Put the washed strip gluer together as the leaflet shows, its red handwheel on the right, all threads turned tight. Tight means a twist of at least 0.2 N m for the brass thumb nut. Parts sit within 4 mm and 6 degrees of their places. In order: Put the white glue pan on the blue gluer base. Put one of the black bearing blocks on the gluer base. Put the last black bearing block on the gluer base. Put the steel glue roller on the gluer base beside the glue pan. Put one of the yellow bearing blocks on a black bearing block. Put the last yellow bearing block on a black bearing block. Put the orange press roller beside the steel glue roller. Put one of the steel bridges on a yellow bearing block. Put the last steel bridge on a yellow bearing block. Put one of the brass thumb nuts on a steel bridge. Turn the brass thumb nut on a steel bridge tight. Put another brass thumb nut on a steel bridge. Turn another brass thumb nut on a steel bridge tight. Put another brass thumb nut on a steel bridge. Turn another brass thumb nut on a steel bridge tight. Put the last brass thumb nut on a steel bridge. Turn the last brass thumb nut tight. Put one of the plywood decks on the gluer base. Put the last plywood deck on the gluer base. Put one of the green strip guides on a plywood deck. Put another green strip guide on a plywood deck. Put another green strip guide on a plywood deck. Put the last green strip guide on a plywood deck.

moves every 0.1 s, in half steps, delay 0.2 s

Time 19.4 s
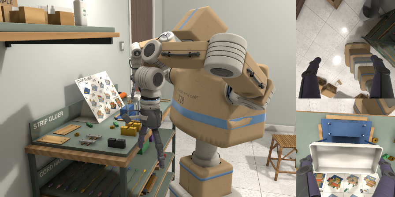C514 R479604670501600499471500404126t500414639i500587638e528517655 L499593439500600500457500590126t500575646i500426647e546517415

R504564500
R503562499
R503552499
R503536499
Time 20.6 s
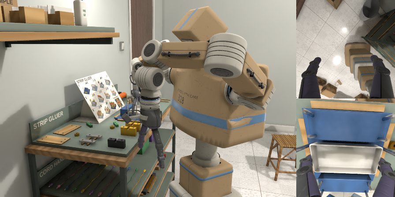C514 R479627670500600500471500404126t500414639i500587638e525527660 L499593439500600500457500590126t500575646i500426647e546517415

R503500499
R503506499
R503510499
R503510499499500497500
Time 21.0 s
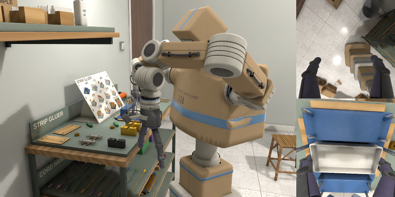C514 R479627670500600500471500404126t500414639i500587638e524527660 L499593439500600500457500590126t500575646i500426647e546517415

R503510499
R503508499500500500500
R503504499
hold
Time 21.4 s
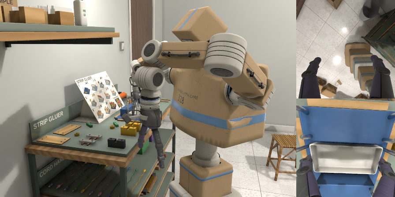C514 R479630670501600499471499404126t500414639i500587638e523528660 L499593439500600500457500590126t500575646i500426647e546517415

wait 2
Rt500510505i500485507
Rt500499500i500500501
Rt500498498i500502498
Rt500496496i500504497
Rt500497497
Ri500503498
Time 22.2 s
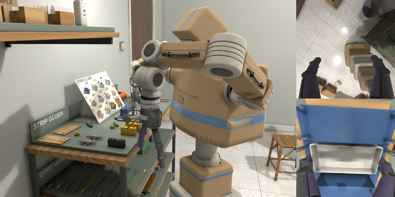C514 R479631670501600499471500404126t500411637i500590636e523529660 L499593439500600500457500590126t500575646i500426647e546517415

Rt500497498
Rt500497498
hold
Ri500501500
hold
Ri500501500
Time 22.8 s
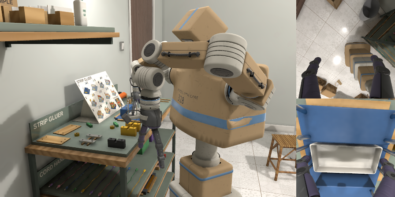C514 R479631670501600499471500404126t500406633i500594634e523529660 L499593439500600500457500590126t500575646i500426647e546517415

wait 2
R503468499
R500438496i500501499
R493418481501494503500t500504502i500495503
R482414463501486503500t500504503i500496502
R468436439501476503500t500504503i500496503
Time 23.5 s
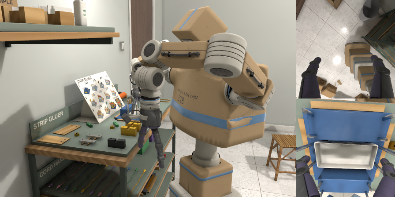C514 R479623670500600500471500404126t500406633i500594634e526524658 L499593439500600500457500590126t500575646i500426647e546517415

R456466418500468504500i500496502
R449488409499464506500t500508504i500487506
R449494409499464506500t500503503i500494504
R452496408498464505500i500498502
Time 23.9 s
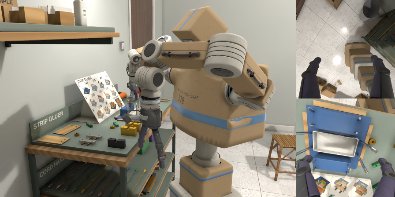C514 R470612656497600501490500401126t500411636i500589637e522520657 L499593439500600500457500590126t500575646i500426647e546517416

R452496408498464505500t500505505i500501501
R454496407498464505500t500504503i500498502
R459496407497466507500t500506504i500496503e439508484
R466496406497464507500t500505503i500495503e441504480
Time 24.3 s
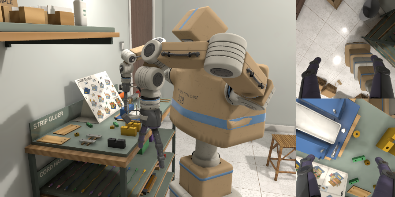C514 R459611637493600499516500401126t500416641i500584640e510525656 L499593439500600500457500590126t500575646i500426647e546517415

R474494407497464507500i500495503e443504476
R480494403497464507500t500504502i500495503e443506476
R485494401497464507500t500503502i500495503e443500470
R492494402495464506500t500503501i500495502e449486462
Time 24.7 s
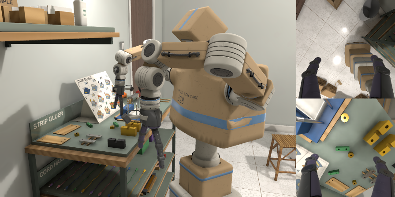C514 R451611618490599496540500409126t500422644i500579644e498525652 L499593439500600500457500590126t500575646i500426647e546517415

R497492400495464506500t500508501i500495502
R504492399493464506500t500504500i500495501
R511492398493464506500t500508500i500494501
R518492398494464504500t500503500i500495500
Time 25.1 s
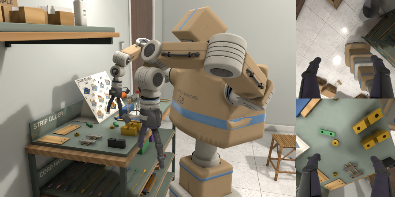C514 R449611597487599491563501422126t500428646i500574646e487520642 L499593439500600500457500590126t500575646i500426647e546517416

R523492396494464504500t500504500i500495500
R525492395494464504500t500502500i500496500
R527492396492462503500t500508500i500495500
R526492398492464503500t500506500i500496500
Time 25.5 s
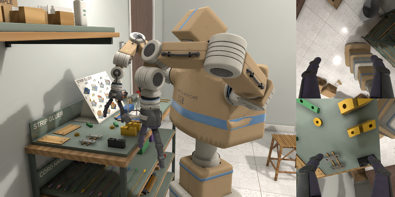C514 R452610576488598485580500440117t500433646i500567647e479513628 L499593439500600500457500590126t500575646i500426647e546517416

R525492401492466503500t500507500i500496500e465500436
R521492415494470504500t500500499i500496500e465514451
R515494437495478502500t500500499i500496500e472520465
R509498467496488500500t500500499i500496500
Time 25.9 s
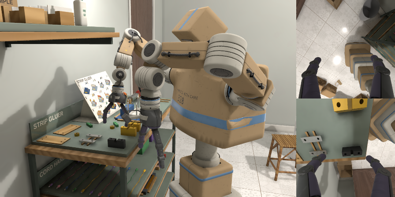C514 R457609555491597478593500462104t500441646i500562647e472512615 L499593439500600500457500590126t500575646i500426647e546517416

R503504488t500503500
R503504499t500505502i500492501
R502504501499500502500t500501501i500499500
Rt500506501i500489501
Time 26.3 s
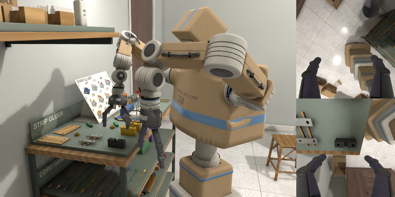C514 R458610548492597476595500470099t500442646i500558647e470513612 L499593439500600500457500590126t500575646i500426647e546517415

Rt500498499i500501499
Rt500505500i500491500
Rt500497499i500506499
hold
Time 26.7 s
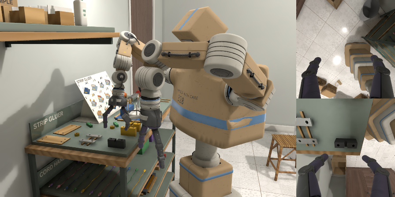C514 R458610548492597475595500470090t500445646i500551647e470514612 L499593439500600500457500590126t500575646i500426647e546517415

hold
R502498501
R501498503
hold
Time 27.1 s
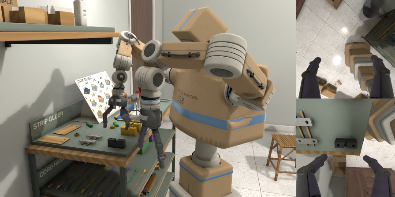C514 R458610548492597475595500470096t500443646i500556647e470514612 L499593439500600500457500590126t500575646i500426647e546517415

hold
hold
R503516499
R504536500500498500500
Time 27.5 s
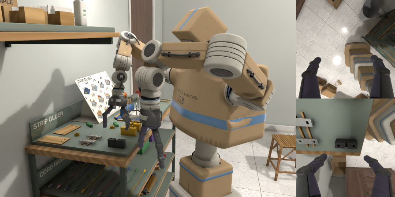C514 R458611548492597475595500470097t500443646i500556647e470514613 L499593439500600500457500590126t500575646i500426647e546517415

R504550500
R504554502
R504548502
R502536501500500500500
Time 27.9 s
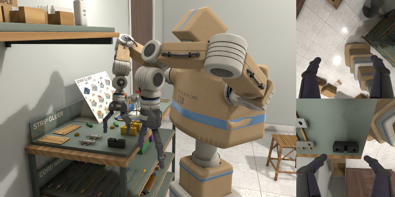C514 R458620548492597476596500470097t500443646i500556647e466519610 L499593439500600500457500590126t500575646i500426647e546517415

R502526501
R502520501
R504510502
hold
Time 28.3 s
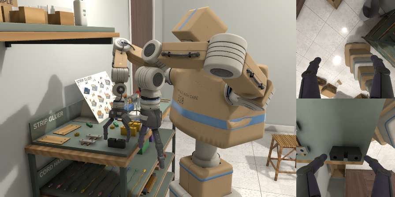C514 R458627548493597476596500471097t500443646i500556647e463523608 L499593439500600500457500590126t500575646i500426647e546517415

R503498499
Rt500509500i500494500
Rt500515500i500488500
Ri500488500
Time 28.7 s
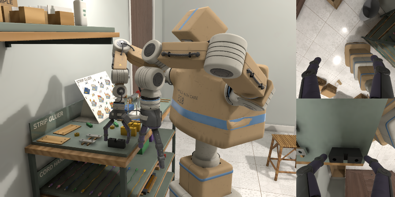C514 R458628548492597476596500470095t500444646i500556647e463524607 L499593439500600500457500590126t500575646i500426647e546517415

Rt500504500i500488500
Rt500501501i500488500
Rt500510500i500475498
Rt500521498i500467495
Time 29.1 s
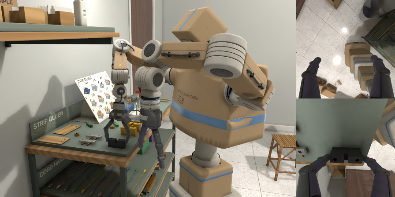C514 R458628548493597476596500470080t500451646i500548647e463524607 L499593439500600500457500590126t500575646i500426647e546517415

hold
Rt500528496i500466493
Rt500527496i500465493
hold
R504492502t500525497
R500470509
R499448522
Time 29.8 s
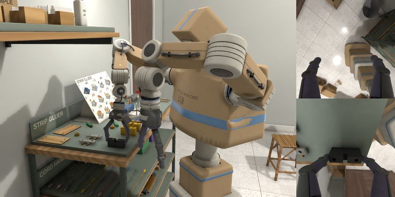C514 R458628548492597476596500471078t500452646i500546647e463524608 L499593439500600500457500590126t500575646i500426647e546517415

R495442550
R492450580e542498596
R489460596e549516610
R489466602
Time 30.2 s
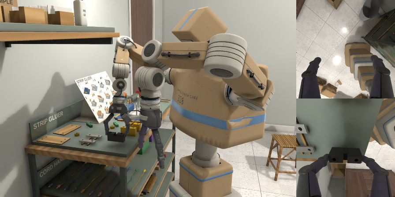C514 R458619556492597475596500470078t500452646i500546647e470520622 L499593439500600500457500590126t500575646i500426647e546517415

R489468602
R491468601
R496466601
R499468598e553572563
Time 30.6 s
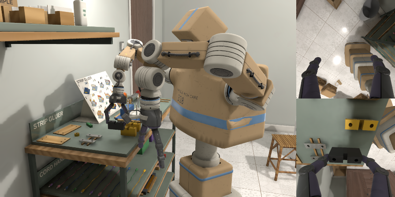C514 R455612577493596474596500471078t500452646i500546647e484529644 L499593439500600500457500590126t500575646i500426647e546517415

R505474577e535562540
R508480554e524528520
R509484544e527490512
R509484544e538464513
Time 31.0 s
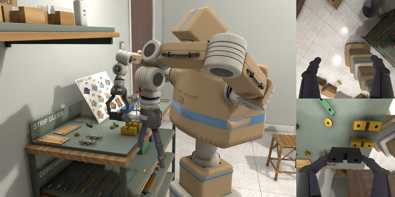C514 R455606595493596474596500471078t500452646i500546647e492543654 L499593439500600500457500590126t500575646i500426647e546517415

R511486544e544456513
R517482560e565436512
R520474582e586414504
R526466597e593418498
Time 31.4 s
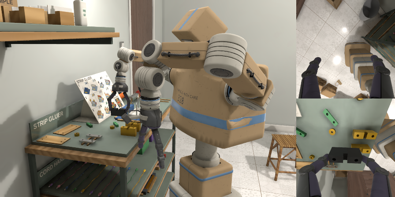C514 R457604603493597475596500471078t500452646i500546647e503533657 L499593439500600500457500590126t500575646i500426647e546517415

R532464598
R536464595
R537466593
R537466593
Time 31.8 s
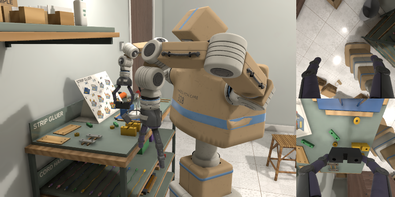C514 R462598623492597475596500471078t500452646i500546647e522520656 L499593439500600500457500590126t500575646i500426647e546517415

R538468590
R533482577
R524500553
R514510528
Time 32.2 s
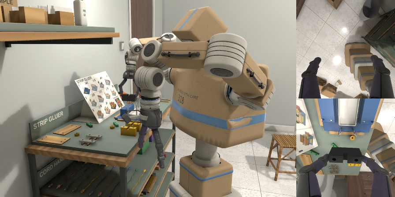C514 R470591642492597475595500470078t500452646i500546647e531515654 L499593439500600500457500590126t500575646i500426647e546517415

R505510509
R502508501
R503504499502502501500
hold
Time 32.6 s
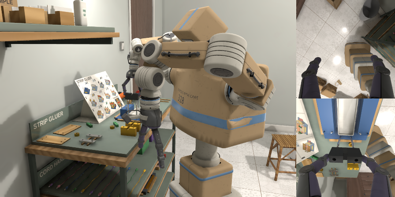C514 R472594648493597475596500471078t500452646i500546647e532515654 L499593439500600500457500590126t500575646i500426647e546517415

hold
hold
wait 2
R503496497
hold
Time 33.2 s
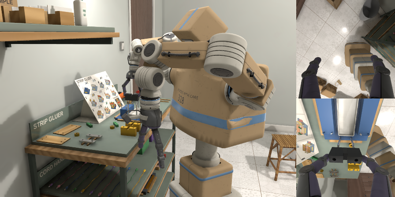C514 R472594648492597476595500470078t500452646i500546647e532516654 L499593439500600500457500590126t500575646i500426647e546517415

hold
R503504499500498500500
R503510497
R503516497
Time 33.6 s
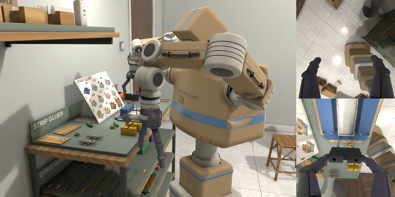C514 R472595648492597476595500470078t500452646i500546647e532516654 L499593439500600500457500590126t500575646i500426647e546517415

R503516499
R503516499
R503516499
R503516499
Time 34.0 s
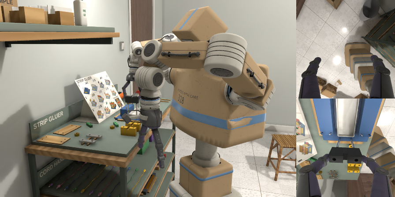C514 R472599648493597476596500471078t500452646i500546647e532518656 L499593439500600500457500590126t500575646i500426647e546517415

R504516500
R503510499
hold
R503496499
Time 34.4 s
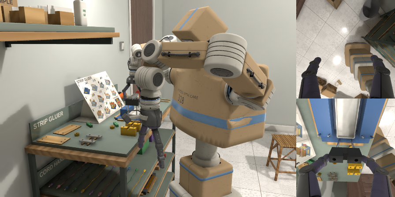C514 R472603648493597476596500471078t500452646i500546647e531520656 L499593439500600500457500590126t500575646i500426647e546517415

hold
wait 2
R503518499
R503542499
R503558499
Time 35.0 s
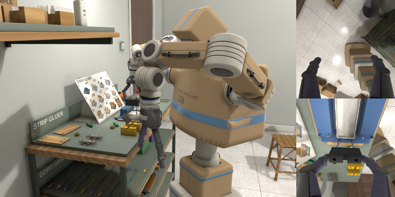C514 R472603648492597476596500470078t500452646i500546647e531520657 L499593439500600500457500590126t500575646i500426647e546517415

R503562499
R503560499
R504554500
R503540499
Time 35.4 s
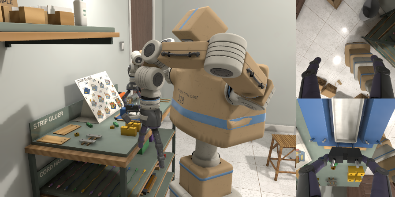C514 R472616647493597476596500471078t500452646i500546647e528526659 L499593439500600500457500590126t500575646i500426647e546517415

R503526499t500519498i500473496
R503510499t500506500i500491500
R503500499t500499500i500501500
Rt500497500i500503500
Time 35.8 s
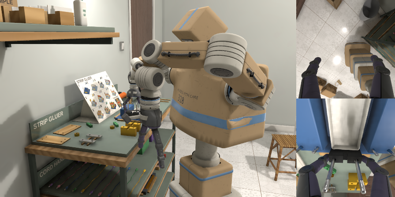C514 R472625647493597476596500471078t500452646i500546647e527529660 L499593439500600500457500590126t500575646i500426647e546517415

Rt500495500i500505500
Rt500493500i500507500
Rt500495500
Rt500498500i500503500
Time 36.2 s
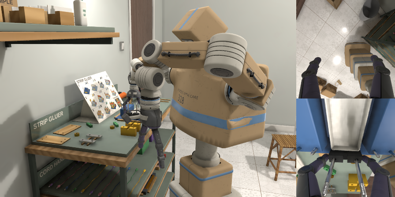C514 R472625647492597476596500471089t500446646i500551647e527529660 L499593439500600500457500590126t500575646i500426647e546517415

hold
Rt500501500
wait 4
R503476499
R503452499
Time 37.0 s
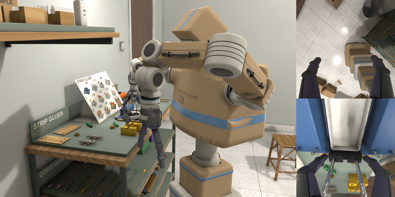C514 R472625647492597476596500470093t500445646i500554647e527529660 L499593439500600500457500590126t500575646i500426647e546517415

R504428500e517478492
R503416499e517472488
R503408499
R503412499
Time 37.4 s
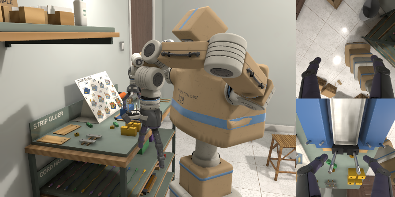C514 R473611648492597476596501470093t500445646i500554647e530524658 L499593439500600500457500590126t500575646i500426647e546517415

R503422499
R503440499
R503466499
hold
